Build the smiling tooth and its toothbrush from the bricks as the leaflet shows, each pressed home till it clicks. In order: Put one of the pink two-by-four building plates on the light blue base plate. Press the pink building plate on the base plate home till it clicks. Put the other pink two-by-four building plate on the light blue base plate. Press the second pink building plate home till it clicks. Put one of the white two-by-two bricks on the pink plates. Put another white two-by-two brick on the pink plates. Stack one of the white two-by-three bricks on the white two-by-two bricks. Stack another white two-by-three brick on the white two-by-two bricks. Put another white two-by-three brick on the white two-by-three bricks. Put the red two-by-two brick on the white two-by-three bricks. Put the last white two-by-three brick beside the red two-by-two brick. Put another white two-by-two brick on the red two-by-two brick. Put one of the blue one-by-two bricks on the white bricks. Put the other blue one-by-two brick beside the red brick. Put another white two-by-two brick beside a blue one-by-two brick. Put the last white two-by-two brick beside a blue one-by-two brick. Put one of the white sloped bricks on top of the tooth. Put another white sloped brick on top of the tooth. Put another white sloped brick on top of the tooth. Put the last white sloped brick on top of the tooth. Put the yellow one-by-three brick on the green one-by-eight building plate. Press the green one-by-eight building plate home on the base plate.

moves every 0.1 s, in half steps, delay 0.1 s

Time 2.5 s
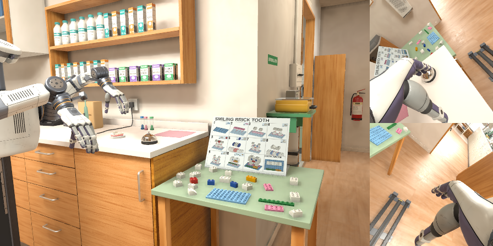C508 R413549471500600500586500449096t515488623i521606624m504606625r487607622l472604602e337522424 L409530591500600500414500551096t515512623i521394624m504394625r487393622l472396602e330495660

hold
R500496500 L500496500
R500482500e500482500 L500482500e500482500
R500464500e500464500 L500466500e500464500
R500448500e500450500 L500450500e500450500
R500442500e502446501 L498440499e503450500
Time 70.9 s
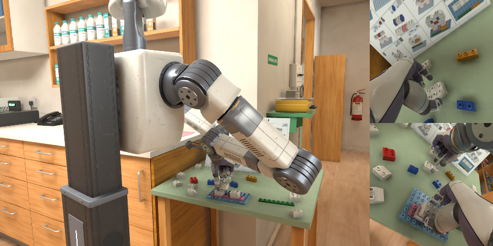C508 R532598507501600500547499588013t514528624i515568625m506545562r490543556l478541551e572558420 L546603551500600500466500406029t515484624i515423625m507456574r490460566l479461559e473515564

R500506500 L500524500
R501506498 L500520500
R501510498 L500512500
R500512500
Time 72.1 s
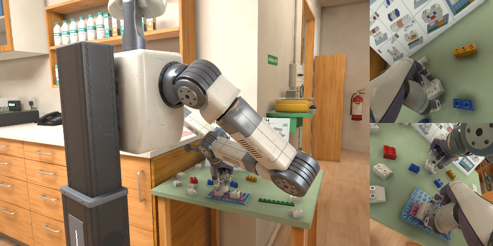C508 R531600507502600501547498588013t514528624i515568625m506545562r490543556l478541551e571559420 L545607551500600500466500406029t515484624i515423625m507456574r490460566l479461559e473519563

hold
hold
R500500500t503522492i504476492 L500502500t500496500i500504500
Rt500499500i500499500 L500504500
R500498500t500498500i500502500 Li501505500
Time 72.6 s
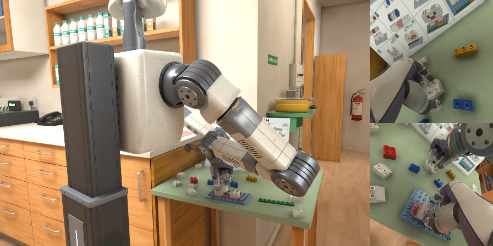C508 R531600507502600500547499588014t515527624i516568625m506545562r490543556l478541551e571559420 L545607551500600500466500406026t515482624i515425625m507456574r490460566l479461559e473519563

R500494500t500497500i499505500 Lt500496500i501504500
R501478498t500490500i500510500m500499503r500499502l500499501 Li500504500
R506460495t501489500i500510500m500499507r500497503l501497503 Li500504500
R534452481500508500500t501493500i500504500m500498507r500499505l500498505e525472484 Lt500497500i500503500
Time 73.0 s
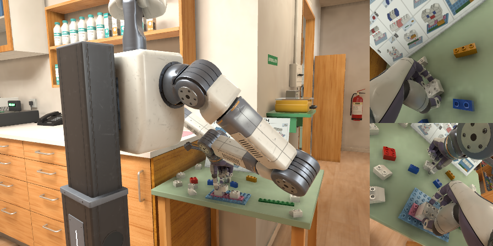C508 R531598507502600500547499588024t514521624i515575625m506544564r490542557l478541551e571559420 L545608551500600500466500406020t515478624i515430625m507456574r490460566l479461559e473519563

R566454462500514500500m500499507r500499503l500499503e535456454 Li500504500
R597464445500522500500t500501500m500500505r500500502l500500502e541442423 Lt500497500i500504500
R614472436500528500500m500501504r500501504l500501503e536432407 L501496498t500501500i500499500
R622480434500532500500r500500504e528428403 L501478498t501484497i502515496m500500499r500500499l500500499
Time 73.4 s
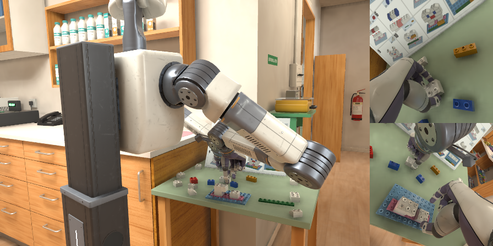C508 R545589499502600500556499583029t515516624i515577625m506543572r490541561l478539555e577551412 L545608551500600500466500406017t515477624i515432625m507456574r490460566l479461559e473519563

R623484437500534500500l500501503e520426410 L501454498t503468489i505530487m500500497r500500497l500500498
R626486440500538500500 L500424487t505457481i507540479l501500497e499452512
R628488444500544500500r500499501l501500501 L500404467500502500500m500500497r500500497e504440508
R630492450500550500500r500499501l501499501 L503392440502504501500t505458480i508541478m500500497r500500497l501499497e513440500
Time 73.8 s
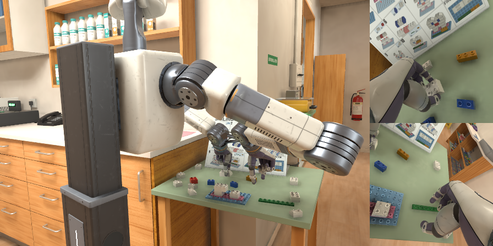C508 R569586488502600500574499567029t515517624i515577625m506544574r490541565l478540559e582537395 L545597550500600500466500406013t515474624i516434625m507456571r490460563l479461557e472514565

R633496457500556500500 L502396414502506501500m500500497e528446486
R631502473500566500500r500500501 L505408391500508500500m500500497r500500497l500500498e541458473
R624508491500574500500 L503428377500508500500m500500497r500500497l500500498e553468460
R598520524502580501500 L504454365499510502500
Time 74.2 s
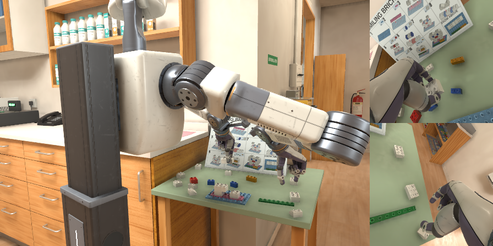C508 R594586480501600500594499534029t515517624i515577625m506544574r490540566l479539560e583530389 L546578533501600500462501408013t516473624i515434625m507456567r490460560l479461554e477504563

R566534552500580500500e500574616 L502486361499510502500m500500497r500499497l500499498e561538439
R523548575500570500500 L505528371499510502500e548602436
R495558579498556499500 L503568390e527650435
R481560561498534499500 L501598426500504500500m500499498r499499499l500499499e501658443
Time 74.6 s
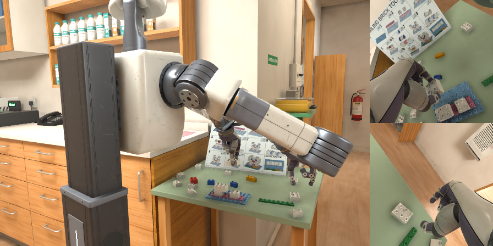C508 R605593490499600500599501485029t515517624i515577625m506544574r490540566l479539560e583541407 L547578507500600500456500410013t516473624i515433625m507456564r490459557l479460552e488509552

R486552535498516499500 L500600457e479638454
R494532511 L499584484e472602471
L499562494r500498499l500499499e473572482
L500534500e483538492
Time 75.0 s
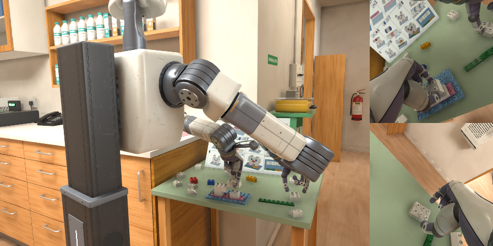C508 R603601496500600499597500474029t515517624i515577625m506544574r490540566l479539560e579549419 L547595499500600500455500411013t516473624i515433625m507455563r490458556l478459551e486536543

Le491516498
hold
hold
hold
R499510502 L496500502501502506500
